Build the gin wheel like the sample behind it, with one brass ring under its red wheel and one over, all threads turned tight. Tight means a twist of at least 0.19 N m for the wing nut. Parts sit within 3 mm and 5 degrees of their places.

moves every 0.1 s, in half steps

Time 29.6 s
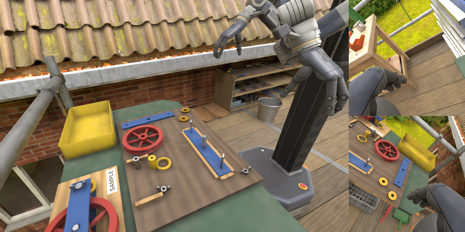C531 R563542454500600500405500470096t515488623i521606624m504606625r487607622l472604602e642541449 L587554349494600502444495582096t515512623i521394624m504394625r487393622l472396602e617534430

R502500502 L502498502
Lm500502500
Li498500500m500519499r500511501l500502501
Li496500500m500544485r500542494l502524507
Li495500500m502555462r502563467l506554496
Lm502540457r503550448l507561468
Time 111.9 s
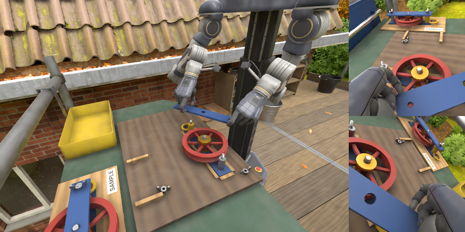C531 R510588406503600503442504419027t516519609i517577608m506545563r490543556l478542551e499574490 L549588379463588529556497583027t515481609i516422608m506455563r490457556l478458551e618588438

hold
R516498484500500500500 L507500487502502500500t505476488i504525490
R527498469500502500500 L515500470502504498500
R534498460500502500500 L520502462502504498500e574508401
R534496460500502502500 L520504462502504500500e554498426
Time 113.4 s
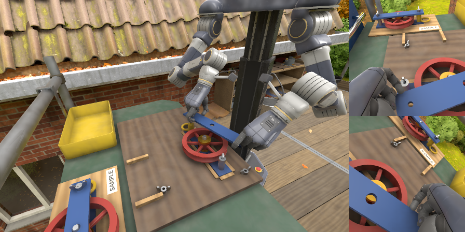C531 R518589387506600504421508439027t515519609i516577608m506545563r490543556l478542551e501570464 L548589350476588541578493562027t516480608i516422609m506455563r490457556l478458551e641578385

R495500492500522500500 L459502476502520498500
R495500492502522500500 L459502476500520498500
R495498490502520500500 L459502476500520498500
R497500490500520500500 L459502476502520498500
R497500488500522500500 L459500476502518500500
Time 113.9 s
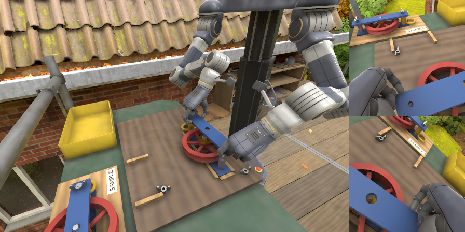C531 R517591385508600504411509456027t516519609i516577608m506545563r490543556l478542551e503569460 L537591343487588546589490544027t516480608i516422609m506455563r490457556l478458551e633568370

R499498488502520500500 L464500480500516500500
L477498490500510500500
R502496498
hold
hold
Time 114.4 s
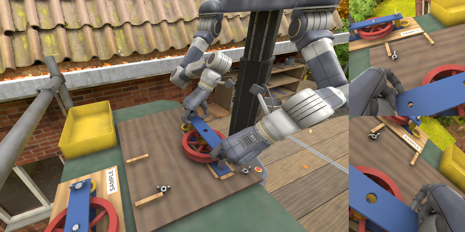C531 R516591384509600504408510462027t516518609i516577608m506545563r490543556l478542551e504568457 L534591340490588547592490538027t516480608i516422609m506455563r490457556l478458551e627564365

R500506498498498500500 L499504506498496498500
R498514498496496500500 L499512506498494498500
R498514498 L499514506
R500512500 L499512506500496500500
R502506500
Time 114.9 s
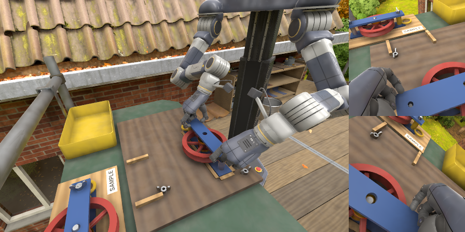C531 R516595384509600503408509461027t516519609i516577608m506545563r490543556l478542551e505570459 L534594340489588546591491540027t516480608i516422609m506455563r490457556l478458551e628565367

hold
hold
R502506500e496498498 L498508504
R502516500e498500502 L499518506
R502514500 L499518506
R502510500 L498510504
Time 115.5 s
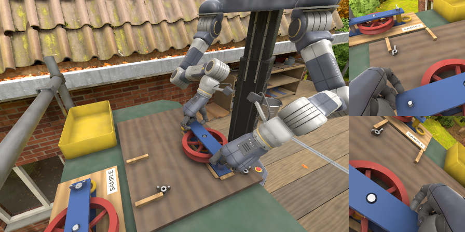C531 R516597384509600503408509461027t516519609i516577608m506545563r490543556l478542551e505570461 L534597340489588546591491540027t516480608i516422609m506455563r490457556l478458551e628567368

L499504506
hold
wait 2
R502500498t502514495i502486496 L496500504t502487496i502515496
Rt499500500i500499500 Lt501500500i500501500
Rt500498500i500501500 Lt500502500i500499503
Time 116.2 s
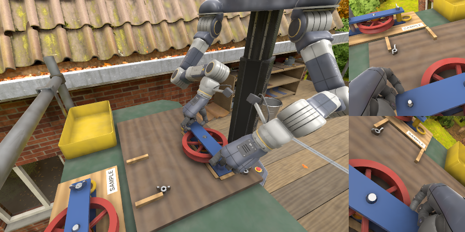C531 R516598384509600502408509461028t516518609i516577608m506545563r490543556l478542551e505571461 L534598340489588546591491540028t515481608i516422609m506455563r490457556l478458551e627567368

R502500500t499497500i499503501 Lt500503500i500497505
Rt498496500i499504503 Lt500503500i500496507
Rt499492504i499505507m500499503r500499502l500499501 Lt498508504i499495507m500501503r500501502l500501501
Rt500495504i499503505m500500506r500497503l500500503 Lt499506504i499498501m500501506r500504504l501503503
Ri500501501m500500506r500499505l500499503 Li500501497r500501505l501502505
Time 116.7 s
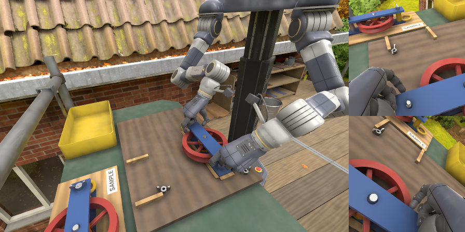C531 R516598383509600502408509461038t514510612i515583615m506544566r490542557l478541552e505571460 L534598341489588546591490541038t515489612i515416617m506456566r490459558l478460552e627567368

Rm500500506r500499503l501498506 Li500502496m500500506r500501503
Rt500501500m500499505r500501505 L502496502t500499500m500500505r500499505l500500502
R500496502m500500504r500499505l500500503 Lm500501505l500499503
R500492502i500499500r500499504l500500502 L500492502
R500482502r500500502 L500480502498498500500r500500502l500500502e503490490
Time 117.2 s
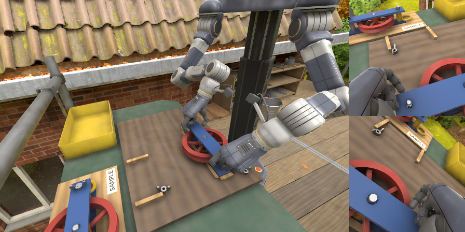C531 R516598383509600503408509461037t515511613i515583613m506544573r490540565l478540558e505570460 L534598341489588546591490541036t515488612i515418613m506457574r490459564l478460558e627567368

R500468504m500500501r500500501 L502460504498494500500l500500501
R494460519500498502500 L508452503498486498500r500501501
R484462540498494504500 L514462502496476498500r500501501l501500501
R481476546497494506500 L516478502496472498500
R486494540496496504500 L513492505496476500500
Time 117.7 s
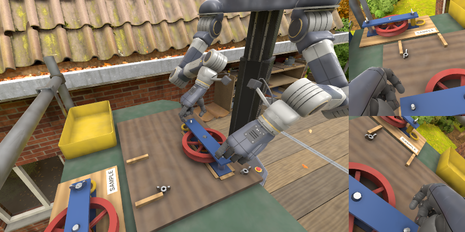C531 R513590390506600502410506458037t514511613i515582613m506544574r490540566l478539559e503571464 L536589340482590541583491556036t515488612i515418613m506457574r490460566l479460559e632567369

R492504523498496502500 L508500503496484500500l500501501
R497504508
L502500502500498500500
hold
hold
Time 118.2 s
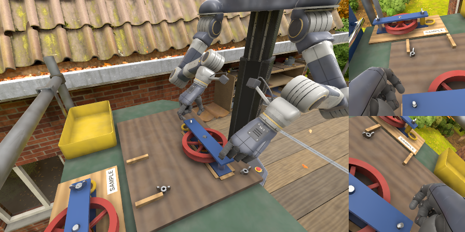C531 R512590392505600501410505456037t514511613i515582613m506544574r490540566l478539559e503572467 L537589340479590538578492562036t515488612i515418613m506457574r490460566l478461560e633569371

R500498504
hold
L498498504
hold
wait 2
Rt505502501i500503501m500500501
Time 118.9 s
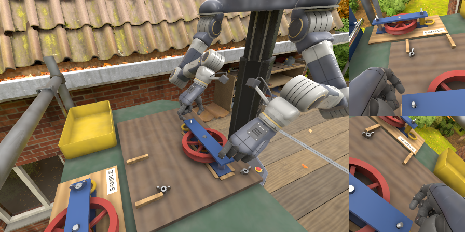C531 R512590393505600501410505456037t514511613i515582613m506544574r490540566l478539559e503572467 L537589341479590538578492562036t515488612i515418613m506457574r490460566l478461560e633569371

Rt529516503i501518503m500499515r500499505l501500501
Rt549536495i504539499m498529545r498509535l500499514
Rt550556479i506551486m497582543r494551554l493521540
Rt526565465i508540481m499601513r493595531l482564537
Rt494560464i508516489m501575485r495588500l482578512
